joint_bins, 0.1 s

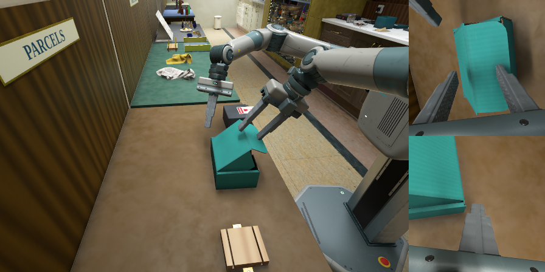R joints 105 21 -103 74 -61 56 -35, 757 12 900, 18 53 -83, 98 -19 9, 0. L joints 128 35 -114 121 -95 64 1, 616 122 950, 52 -10 -85, -85 -10 -51, 64. Torso joints 509. Base. Camera 744 672 1338, 3 -80 -60, -100 -4 0

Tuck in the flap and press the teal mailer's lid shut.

124 113 131 104 132 143 111 0 128 128 128 128 128 128 128 128 128 128 128 128
